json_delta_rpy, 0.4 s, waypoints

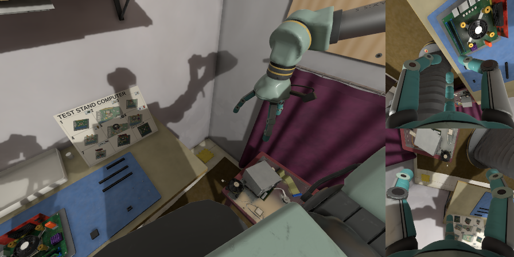R 340 -395 1145, 0 0 -100, 0 100 0, 142, tips 0 -82 147, 71 41 147, -71 41 147. L 298 389 988, 0 0 -100, 96 27 0, 40, tips 0 28 147, 24 -14 146, -24 -14 147. Base. Camera 97 -35 1477, 63 -30 -71, -43 -90 0

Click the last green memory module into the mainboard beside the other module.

{"done": true}
